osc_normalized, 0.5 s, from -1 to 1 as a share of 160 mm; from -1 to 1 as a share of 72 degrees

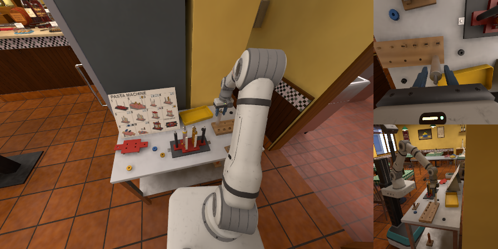R 609 -106 137, 0 0 -100, -17 98 0, 42. Base. Camera 2 147 721, 66 -3 -75, -4 -100 0

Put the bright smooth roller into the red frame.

[0.001, -0.001, -0.005, 0.000, 0.000, 0.000, 0.65, 0.000, 0.000, 0.000]
